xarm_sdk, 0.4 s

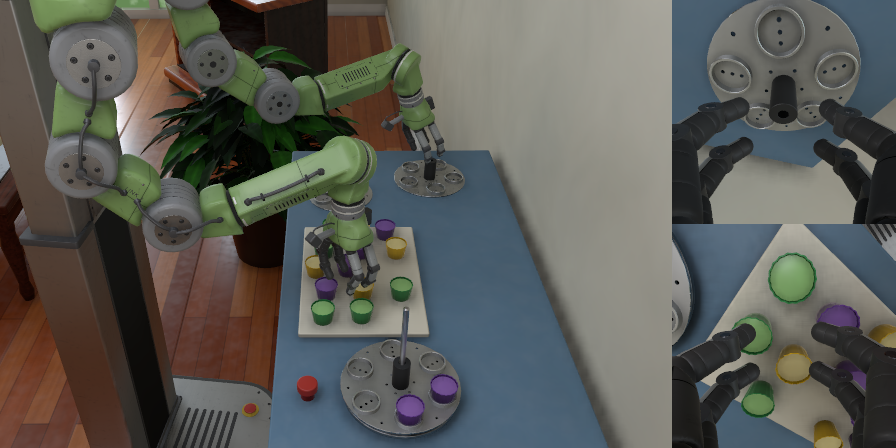R 425 -70 96, 0 -1 -100, -73 69 -1, 43, tips 18 -29 147, 18 29 146, -18 29 147, -18 -29 147. L 571 460 91, 29 17 -94, -49 87 0, 54, tips 19 35 147, 18 -35 147, -18 -34 147, -18 34 147. Base. Camera 518 -1054 919, -9 81 -58, 99 12 0
right.set_servo_cartesian([425.3, -70.4, 95.8, -179.4, -0.5, -133.3])
right.set_gripper_position(288)
right.move_thumb(18.4, -29.3, 146.6)
right.move_index(18.4, 29.4, 146.2)
right.move_middle(-18.4, 29.1, 146.7)
right.move_ring(-18.4, -29.4, 146.6)
left.set_servo_cartesian([571.2, 460.1, 91.2, 179.7, 19.9, -151.0])
left.set_gripper_position(364)
left.move_thumb(18.9, 34.8, 147.0)
left.move_index(18.4, -35.2, 146.8)
left.move_middle(-18.4, -34.1, 146.7)
left.move_ring(-18.4, 34.1, 146.5)
base.move(0.0, 0.0, 0.0)

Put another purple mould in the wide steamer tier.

right.set_servo_cartesian([420.6, 22.7, 90.9, -179.9, 0.3, -137.9])
right.set_gripper_position(286)
right.move_thumb(18.1, -29.8, 146.5)
right.move_index(18.4, 29.1, 146.1)
right.move_middle(-18.4, 29.8, 146.7)
right.move_ring(-18.4, -29.6, 146.6)
left.set_servo_cartesian([571.3, 460.4, 91.0, 179.8, 19.8, -151.0])
left.set_gripper_position(361)
left.move_thumb(18.9, 35.3, 146.9)
left.move_index(18.4, -35.1, 146.7)
left.move_middle(-18.4, -34.4, 146.8)
left.move_ring(-18.4, 33.7, 146.7)
